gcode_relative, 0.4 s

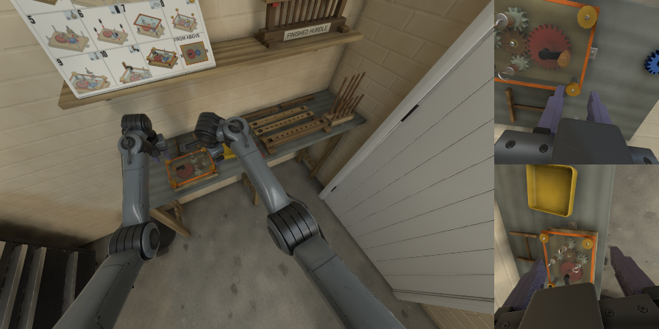R 645 139 180, 31 15 -94, -76 -56 -33, 94. L 660 369 121, 7 3 -100, -42 91 0, 35. Base. Head 0 56. Camera 231 0 707, 56 0 -83, 0 -100 0

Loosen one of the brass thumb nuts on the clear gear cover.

T2 G91 G1 X18.8 Y4.1 Z-0.8 A-1.5 B4.2 C-15.6 S35.4
